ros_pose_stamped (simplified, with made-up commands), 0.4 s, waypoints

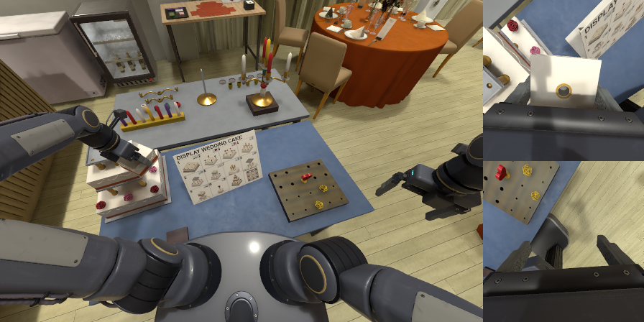R 199 -440 378, 0 0 -100, -57 -82 0, 110. L 409 358 316, 22 -11 -97, -45 -89 0, 90. Base. Head -1 56. Camera 42 -2 827, 56 -1 -83, -3 -100 0
right_pose: {position: {x: 0.1987, y: -0.4396, z: 0.3784}, orientation: {x: 0.954, y: -0.300, z: -0.001, w: 0.002}}
right_gripper: {position: 0.1100}
left_pose: {position: {x: 0.4089, y: 0.3583, z: 0.3159}, orientation: {x: 0.966, y: -0.229, z: 0.119, w: 0.030}}
left_gripper: {position: 0.0896}
base: {forward: 0.0000, left: 0.0000, turn_left: 0.000}
head: {pan: -0.026, tilt: 0.977}

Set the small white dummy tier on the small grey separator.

right_pose: {position: {x: 0.1988, y: -0.4393, z: 0.3785}, orientation: {x: 0.954, y: -0.300, z: -0.001, w: 0.002}}
left_pose: {position: {x: 0.4462, y: 0.4630, z: 0.3496}, orientation: {x: 0.992, y: 0.023, z: 0.120, w: -0.004}}
left_gripper: {position: 0.0860}
